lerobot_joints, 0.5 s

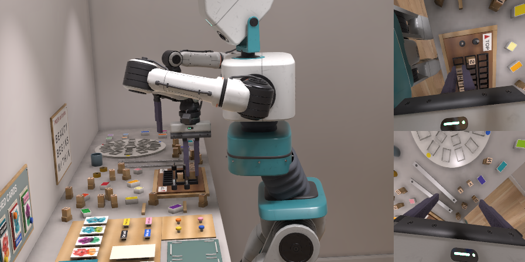R joints 104 82 -95 119 96 -97 -95, 360 -381 944, 0 0 -100, -74 -67 0, 128. L joints 104 2 -104 118 -84 72 32, 259 -35 868, 0 0 -100, 99 14 0, 18. Torso joints 327. Base. Camera 24 1797 1422, 11 -97 -22, -99 -11 -4
{"right_j1.pos": 104.1, "right_j2.pos": 82.0, "right_j3.pos": -95.2, "right_j4.pos": 119.1, "right_j5.pos": 95.9, "right_j6.pos": -96.7, "right_j7.pos": -94.7, "right_grip.pos": 100, "left_j1.pos": 103.6, "left_j2.pos": 2.4, "left_j3.pos": -104.4, "left_j4.pos": 118.4, "left_j5.pos": -84.3, "left_j6.pos": 71.7, "left_j7.pos": 31.6, "left_grip.pos": 14, "t1.pos": 327.0, "forward.pos": 0.0, "left.pos": 0.0, "turn_left.pos": 0.0}

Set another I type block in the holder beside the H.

{"right_j1.pos": 104.1, "right_j2.pos": 82.0, "right_j3.pos": -95.2, "right_j4.pos": 119.1, "right_j5.pos": 95.9, "right_j6.pos": -96.7, "right_j7.pos": -94.7, "right_grip.pos": 100, "left_j1.pos": 103.4, "left_j2.pos": 2.7, "left_j3.pos": -104.4, "left_j4.pos": 118.2, "left_j5.pos": -84.0, "left_j6.pos": 71.6, "left_j7.pos": 31.1, "left_grip.pos": 25, "t1.pos": 327.0, "forward.pos": 0.0, "left.pos": 0.0, "turn_left.pos": 0.0}
